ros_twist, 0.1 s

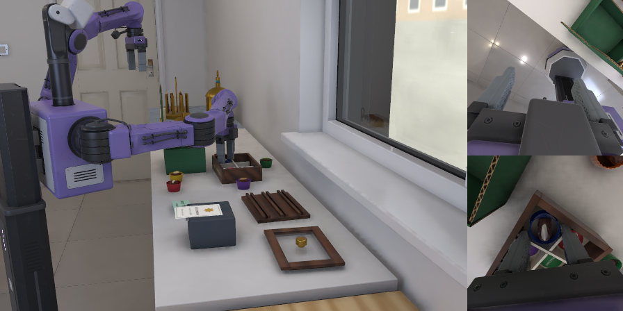R 597 -64 50, 0 0 -100, 92 39 0, 50. L 440 333 370, 0 0 -100, 0 -100 0, 94. Base. Camera -341 -1511 509, 54 80 -25, 83 -56 -2

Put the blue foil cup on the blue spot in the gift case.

right_twist: {linear: {x: 0.000, y: 0.000, z: 0.101}, angular: {x: 0.00, y: 0.00, z: 0.00}}
right_gripper: {position: 0.061}
left_twist: {linear: {x: 0.000, y: 0.000, z: 0.000}, angular: {x: 0.00, y: 0.00, z: 0.00}}
left_gripper: {position: 0.094}
cmd_vel: {linear: {x: 0.000, y: 0.000}, angular: {z: 0.00}}
